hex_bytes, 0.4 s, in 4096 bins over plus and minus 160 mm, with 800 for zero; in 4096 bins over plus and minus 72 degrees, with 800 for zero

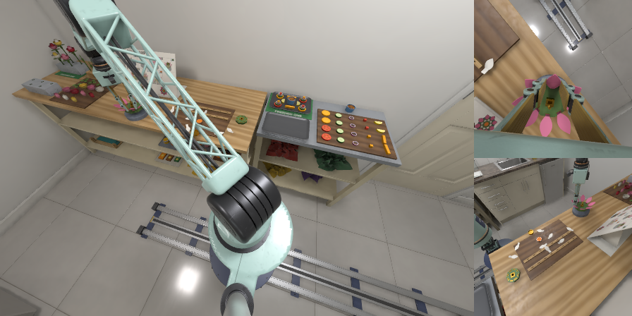R -690 635 867, 0 100 0, -90 0 -43, 37. Base. Camera 745, 0 81 58, 100 0 0

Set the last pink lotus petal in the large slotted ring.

8007FF821800800800FFF800800800
